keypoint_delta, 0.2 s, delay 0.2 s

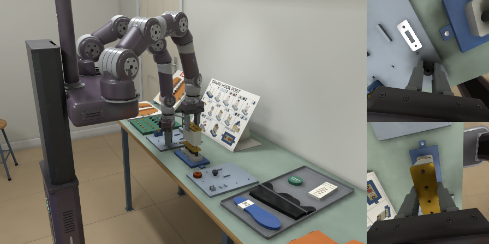R 43 580 1433, 0 100 0, -88 -1 -48, 39. L -70 711 1556, 0 100 0, -20 0 -98, 22. Base. Camera 742, 0 36 93, 100 -1 0

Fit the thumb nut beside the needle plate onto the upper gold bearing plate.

R499517500467499481535500518 L499500500505499521497500478 B500500500
